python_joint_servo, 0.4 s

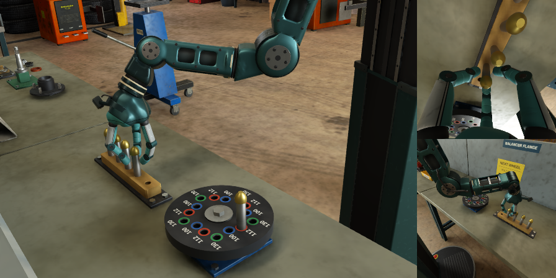R joints 17 12 88 22 -66 144, 501 -90 82, 0 0 -100, -96 -26 0, 29, tips 0 -22 152, 20 12 153, -20 11 153. Torso joints 816. Base. Camera 533 810 547, -20 -88 -44, -97 25 -5
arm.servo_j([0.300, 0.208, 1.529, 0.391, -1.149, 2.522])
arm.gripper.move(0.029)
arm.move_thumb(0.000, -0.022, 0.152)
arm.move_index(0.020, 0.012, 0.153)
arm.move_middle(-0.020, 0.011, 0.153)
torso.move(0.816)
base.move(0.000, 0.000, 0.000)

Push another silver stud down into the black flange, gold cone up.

arm.gripper.move(0.011)
arm.move_thumb(0.000, -0.013, 0.152)
arm.move_index(0.011, 0.006, 0.153)
arm.move_middle(-0.011, 0.006, 0.153)
base.move(0.000, 0.000, -0.001)
